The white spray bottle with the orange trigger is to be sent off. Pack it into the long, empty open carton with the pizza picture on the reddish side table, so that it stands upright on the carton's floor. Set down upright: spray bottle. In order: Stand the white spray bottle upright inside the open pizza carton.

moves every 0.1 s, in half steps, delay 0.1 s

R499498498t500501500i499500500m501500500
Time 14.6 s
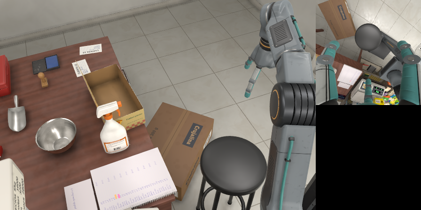C548 R576689439500600500533500406142t500418647i571541647m429541647e567633361

R493500498501498502500t500505500i496498500m504498500
R483502495502496506500
R468508492503492513500t500502500i499500500m501500500
R451514491505486519500t500506502i491495503m509495503
R433520487507480528500t500501500i500499500m500499500
R416524486509476534500t500505501i492495502m508495502
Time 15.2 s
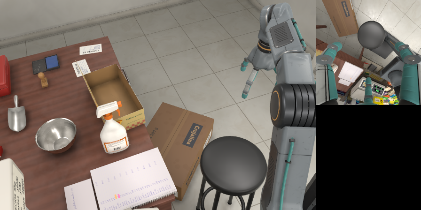C548 R571691438493600501537504407132t500425648i564537648m436537648e567632360

R405528484512474537500t500511502i485491502m515491502
R399528484514472540500t500501500i498499500m502499500
R396530484517472540500t500494498i508505497m492505497
R396530484518472542500
R395528482521472542500
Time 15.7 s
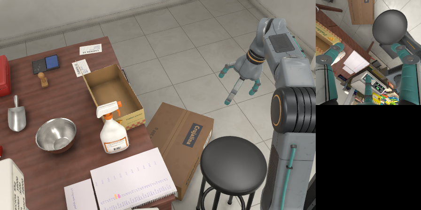C548 R552696436469595506550522416128t500426647i562536648m438536648e566630355

R395530482523474541500
R395528482523474541500
R394528483524476539500
R395528485527476540500
R395528485527478540500
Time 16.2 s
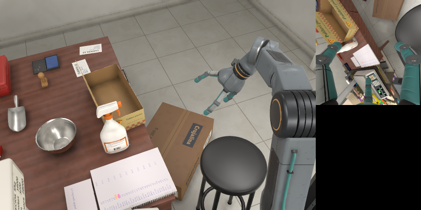C548 R532702433444582511555547431136t500424646i566538647m434538647e564628351

R395528485530478540500
R394528483530480540500
R392528485532480539500
R395528485532482539500
R393528486533484538500
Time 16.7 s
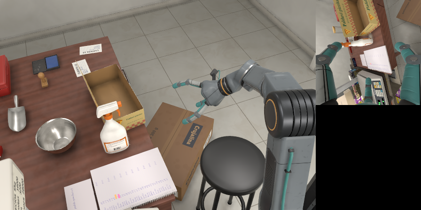C548 R511707430423562515548572450136t500424646i566538646m434538647e562629352

R393528486534486539500
R392526485536486538500
R392526485536488538500
R392524487537490537500
R392526487537492537500
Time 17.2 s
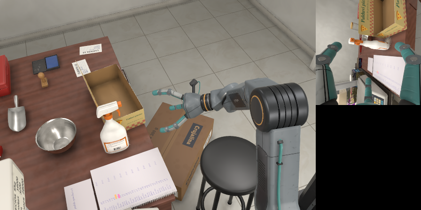C548 R490711428409537518531591472136t500424646i566538646m434538647e557632360

R397524488536494535500
R409522489534496532500
R426516491527498527500
R444512494522498521500
R462508495
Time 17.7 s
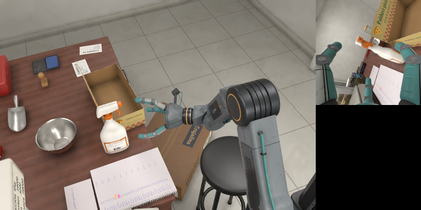C548 R472715426403513520512599494136t500424646i566538646m434538646e546640371

hold
R492500496504500505500
hold
hold
R499498498
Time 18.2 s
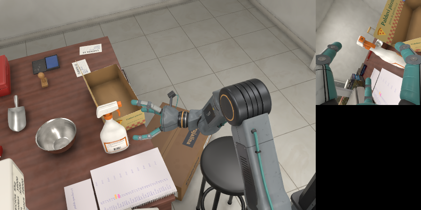C548 R468716426402507520507600499136t500424646i566538646m434538646e543644374

hold
hold
hold
R497498497
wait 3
R497498497
R489500499
R478502502
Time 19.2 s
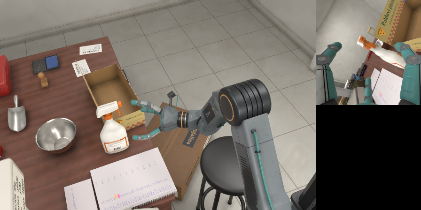C548 R468715425402507520507600499136t500424646i566538646m434538646e543644374

R458506506500498500500
R441510510
R425512512501498502500
R413512514
R413508514
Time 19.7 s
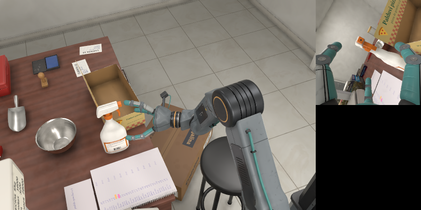C548 R460717427402507519507600499136t500424646i566538646m434538646e538646376

R418506513t500507500i495497500m505497500
R429504511
R439502511i496497500m504497500
R452502508i496497500m504497500
R464500506t500501500i496498500m504498500
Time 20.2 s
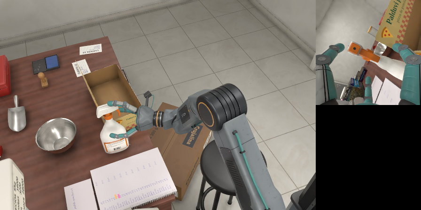C548 R445718429402506518506600499124t500430647i561535647m439535647e529651377

R476500502t500502500i496498500m504498500
Rt500503500i495498500m505498500
Rt500503500i496497500m504497500
Rt500503500i496497500m504497500
Rt500504500i495497500m504497500
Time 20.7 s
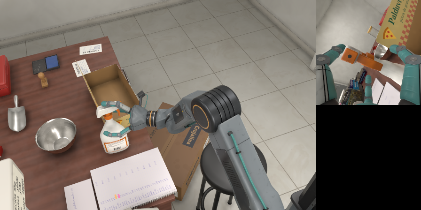C548 R440719430402506519506600499112t500434647i555532647m445532647e526652377

Rt500504500i495498500m505498500
Rt500504500i495498500m505498500
Rt500504500i495497500m505498500
Rt500504500i496497500m505497500
Rt500499500i496497500m504497500
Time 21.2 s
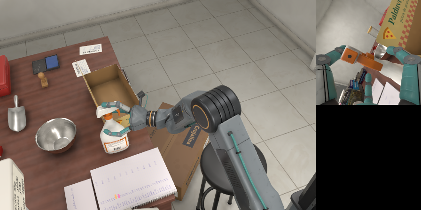C548 R440719430402506519506600499098t500439647i548528646m452528646e526652377

Ri495497500m504497500
Rm504497500
Ri495498500m505498500
Ri496498500m504498500
Ri496498500m504498500
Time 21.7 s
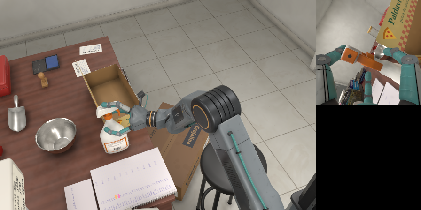C548 R440719430402506519506600499089t500438647i542524646m458524646e526652377

Ri496497500m504497500
Ri496497500m504497500
Ri496497500m504497500
Ri496498500m504498500
Ri496498500m504498500
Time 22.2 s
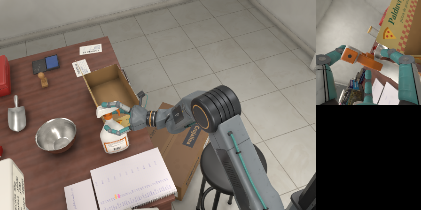C548 R440719430402506519506600499080t500438647i536520647m464520647e526652377

Ri496498500m504498500
Ri496498500m504498500
Ri496498500m504498500
Ri496498500m504498500
Ri496498500m504498500
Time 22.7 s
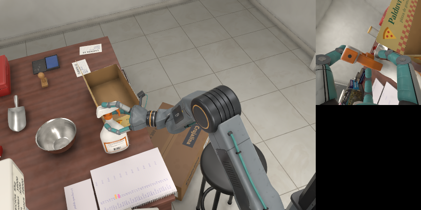C548 R440719430402506519506600499072t500438647i530517647m470517647e526652377

Ri496498500m504498500
Ri496498500m504498500
Ri496498500m504498500
Ri496497500m504497500
Ri496497500m504497500
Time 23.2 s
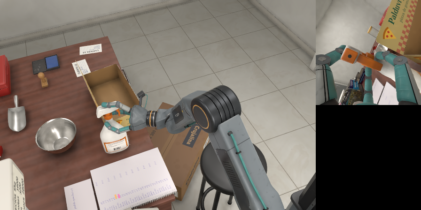C548 R440719430402506519506600499063t500438647i524514647m475514647e526652377

Ri496497500m504497500
Ri499500500m504498500
Rm504498500
Rt500503500i498500499m501500500
Rt500515500i487493495m511494495
Rt500525498i477487487m521488487
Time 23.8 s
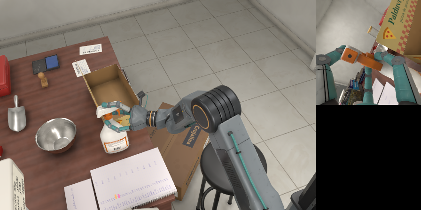C548 R440719430402506519506600499055t500441647i521512647m481511647e526652377

Rt500531496i470483481m529483480
Rt500529496m528483481
hold
R502500499
R502498499
R507490499
R513478500
R523456502
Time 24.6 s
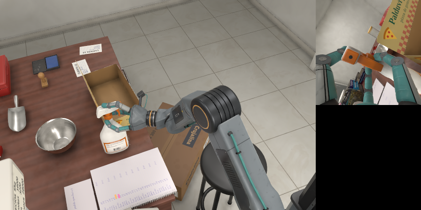C548 R440718430402506519506600499051t500443646i520512646m482511646e527652377

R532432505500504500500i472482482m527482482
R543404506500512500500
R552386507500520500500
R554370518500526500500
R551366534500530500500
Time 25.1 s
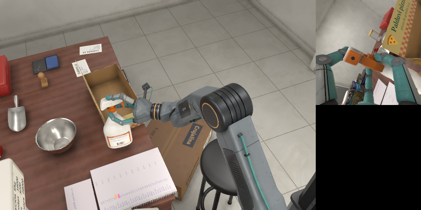C548 R446707432403507523507600498052t500445646i519514646m482513646e533644371

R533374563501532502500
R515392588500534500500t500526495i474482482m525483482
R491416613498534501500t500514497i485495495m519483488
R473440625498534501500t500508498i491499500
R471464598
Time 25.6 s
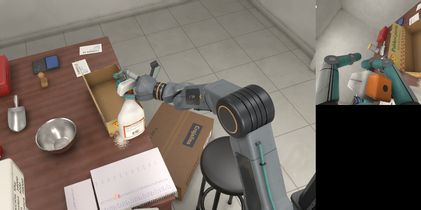C548 R452685445409507542506600497011t500475641i494492630m499506638e539636361

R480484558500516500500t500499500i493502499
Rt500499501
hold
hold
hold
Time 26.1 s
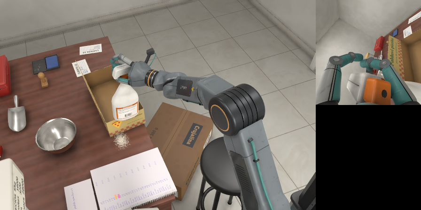C548 R449681458415506552505600497009t500477642i494490633m500504640e536639365

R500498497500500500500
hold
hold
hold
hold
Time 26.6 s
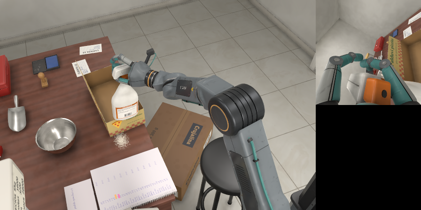C548 R449682458415505552505600498009t500477642i494490633m500504640e536639365

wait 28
R500494497
R497492505
R490490513499502498500
R483486527497502497500
R475484539498504494500
R465484555497504493500
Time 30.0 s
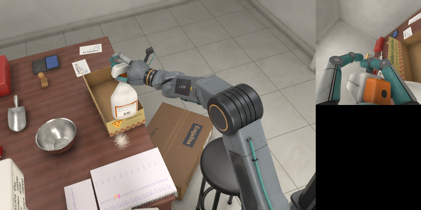C548 R448681460415506552505600497009t500477642i494490633m500504640e535640366

R459482567498506491500
R454486576497506493500
R451488579498506491500
R451492579498506491500
R451496579498506491500
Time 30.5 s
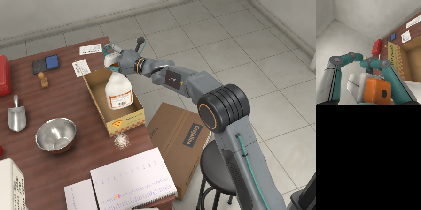C548 R440679473417510554509599496009t500477642i494490633m500504640e529648374

R456498572497506493500
R462500564497506493500
R472498548498506494500
R479498535
R490496519
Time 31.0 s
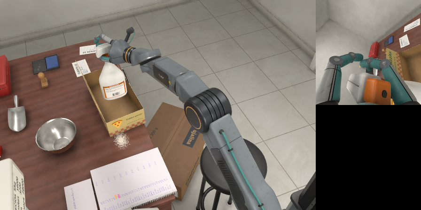C548 R431680487419515557514599494009t500477642i494490633m500504640e522661384

hold
R500496500
hold
hold
hold
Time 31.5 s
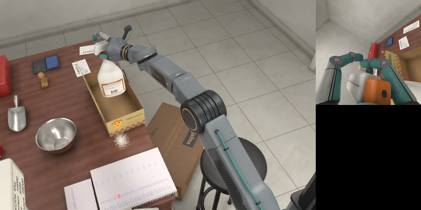C548 R429680490420515558514599494009t500477642i494490633m500504640e520666386

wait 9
R503506495497500497500
R505520493
R504540492
R504560492497502497500
R504576492
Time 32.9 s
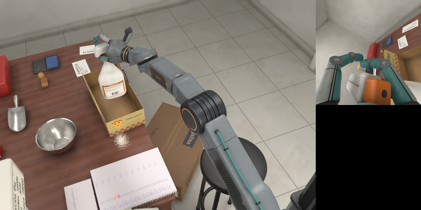C548 R429684490420516558515599494009t500477642i494490633m500504640e520666386

R505588493
R505594493
R503594495
R503586495
R502572496
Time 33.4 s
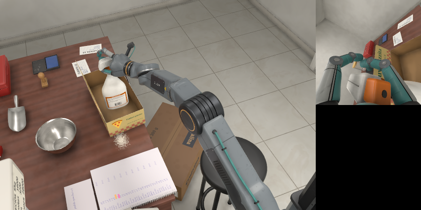C548 R430701489420516558515599494009t500477642i494490633m500504640e519669388

R502558496
R502540496
R502528493
R501518494
hold
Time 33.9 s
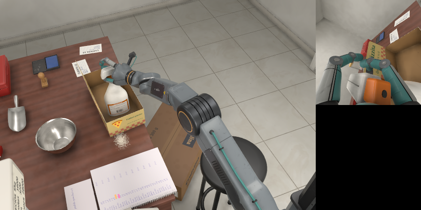C548 R430712489421516558515599494009t500477642i494490633m500504640e518673390

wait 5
R502496496
hold
hold
hold
Rm516488487
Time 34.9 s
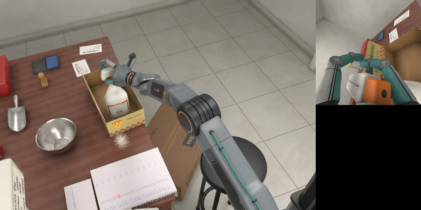C548 R430713489421517558516599493009t500477642i494489633m500503640e518673390

hold
R500498497500500500500
hold
hold
hold
R500498497500500500500
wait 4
Rt500499500i498505501m512491491
Rt500485504i520517513m488505505
Rt500466506i551536517m462520510
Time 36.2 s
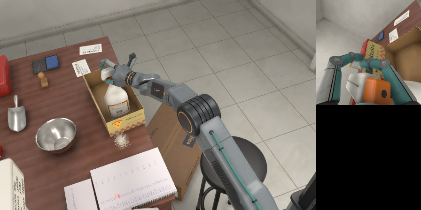C548 R430713489420516558516599494009t500477642i494489632m500502640e518673390

Rt500460504i560538512m449527507
R499500498t500472500i551534500m451527500
Ri527519495m471516496
Rt500495499i508508497m488507497
Ri500501500m497501499
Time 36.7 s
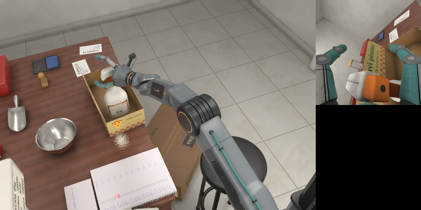C548 R430713489420516558516599494117t500434647i559533647m444533648e518673390

hold
hold
Ri499499500
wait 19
R503496497499500498500
hold
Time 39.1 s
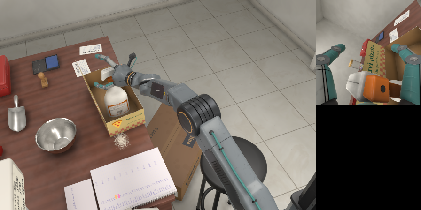C548 R430713489420516558516599494120t500432646i559534647m441534647e518673390

hold
hold
hold
R511496488
R522496480
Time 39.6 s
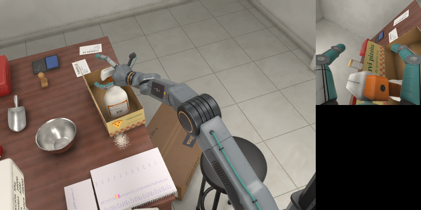C548 R430713489421517558516598493120t500432646i559534647m441534647e518673390

R540494467
R554494459
R570492446
R583492438
R594488429
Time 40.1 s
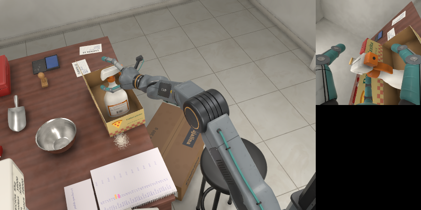C548 R439712483421517558516598493120t500432646i559534647m441534647e522665386

R602484422
R607478419
R607472419
R600470424
R590472430
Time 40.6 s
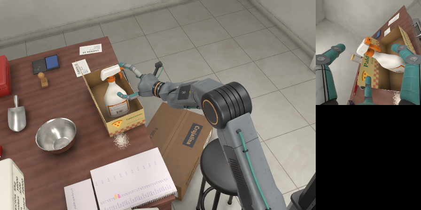C548 R458709469421517559516598493120t500432646i559534647m441534647e533650378

R571478445497498500500
R553484457
R531488475
hold
R505496493500500500500
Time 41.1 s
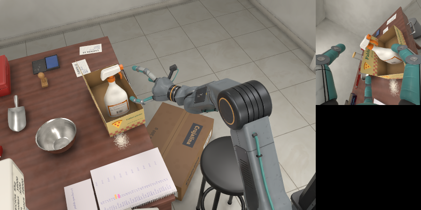C548 R470705460420518558516598492120t500432646i559534647m441534647e541641370

hold
hold
hold
hold
hold
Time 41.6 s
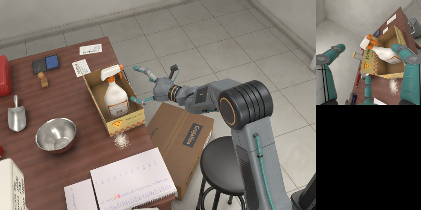C548 R471705459420518558516598492120t500432646i559534647m441534647e542640369

hold
hold
hold
hold
hold
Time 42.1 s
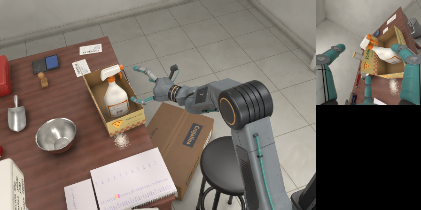C548 R471705459420518558516598492120t500432646i559534647m441534647e542640369

done
